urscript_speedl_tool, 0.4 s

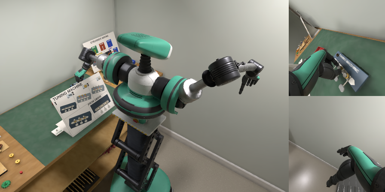R 621 674 956, 0 100 0, 60 0 80, 96, tips 15 -12 123, 21 106 124, 4 106 125, -13 107 122, -28 104 102. L -523 1037 1468, -1 100 -1, 84 1 54, 0, tips 15 -37 124, 16 -59 126, 7 -43 71, -10 -40 63, -21 -39 57. Base. Camera 1092, 3 62 78, 100 -5 0

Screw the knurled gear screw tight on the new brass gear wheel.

speedl(in_tool([0.000, 0.000, 0.000, 0.00, 0.00, 0.00]), a=5) # right
rq_move(0) # right
set_thumb([0.000, 0.000, 0.000]) # right
set_index([0.000, 0.000, 0.000]) # right
set_middle([0.000, 0.000, 0.000]) # right
set_ring([0.000, 0.000, 0.000]) # right
set_little([0.000, 0.000, 0.000]) # right
speedl(in_tool([-0.001, -0.004, 0.001, 0.00, 0.00, 1.70]), a=5) # left
rq_move(255) # left
set_thumb([-0.001, 0.002, -0.001]) # left
set_index([0.000, 0.000, 0.000]) # left
set_middle([0.000, -0.001, -0.010]) # left
set_ring([-0.001, -0.001, -0.011]) # left
set_little([-0.001, 0.000, -0.004]) # left
set_base([0.000, 0.000, 0.000])
